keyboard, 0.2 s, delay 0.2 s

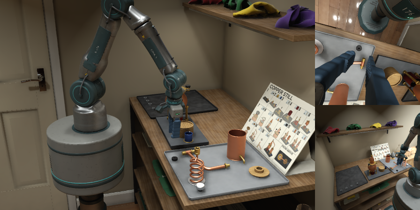R 56 681 1456, -3 98 18, -22 -18 96, 34. Base. Camera 825, -1 36 93, 100 2 0

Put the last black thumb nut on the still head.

> d1 f17 w1
